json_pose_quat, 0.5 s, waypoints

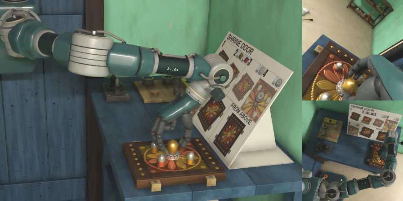R 423 -476 64, 0 -1 -100, -99 12 0, 41, tips 15 19 124, 24 74 126, 6 75 126, -10 40 66, -22 39 59. Base. Camera 45 -1595 653, 25 89 -37, 97 -26 3
{"arm": {"position": [0.423, -0.476, 0.064], "rotation": [0.002, 0.662, -0.749, 0.002], "gripper": 0.041, "thumb": [0.015, 0.019, 0.124], "index": [0.024, 0.074, 0.126], "middle": [0.006, 0.075, 0.126], "ring": [-0.010, 0.040, 0.066], "little": [-0.022, 0.039, 0.059]}, "base": [0.000, 0.000, 0.000]}

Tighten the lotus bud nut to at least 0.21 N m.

{"arm": {"rotation": [0.002, 0.659, -0.752, 0.001], "gripper": 0.023, "thumb": [0.015, 0.026, 0.124], "index": [0.024, 0.062, 0.126], "middle": [0.007, 0.065, 0.126], "little": [-0.021, 0.039, 0.059]}}
